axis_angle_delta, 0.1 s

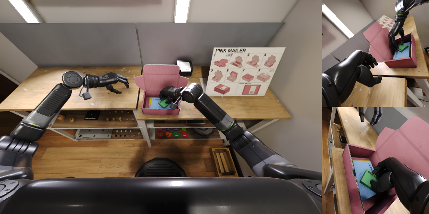R 484 -24 60, 15 15 -98, 67 71 22, 19, tips 15 32 123, 21 66 126, 4 66 125, -12 67 122, -27 69 109. L 505 213 141, 22 -36 -91, -47 77 -42, 36, tips 15 -21 124, 21 -72 125, 4 -72 125, -12 -73 122, -27 -75 109. Base. Head 0 54. Camera 77 2 587, 56 0 -83, 0 -100 0

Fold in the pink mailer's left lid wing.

right position: -0.2 -0.1 -1.0; rotation: -0.63 0.77 0.00 0.5; gripper: 3.6; thumb: 0.0 -1.7 0.3; index: 0.0 0.0 0.0; middle: 0.0 0.0 0.0; ring: 0.0 0.0 0.0; little: 0.0 0.0 0.0
left position: 0.0 0.0 0.0; rotation: 0.20 0.97 0.17 0.1; gripper: 3.6; thumb: 0.0 0.0 0.0; index: 0.1 0.0 0.0; middle: 0.0 0.0 0.0; ring: 0.0 0.0 0.0; little: 0.0 -0.1 0.0
base: 0.0 0.0 0.0
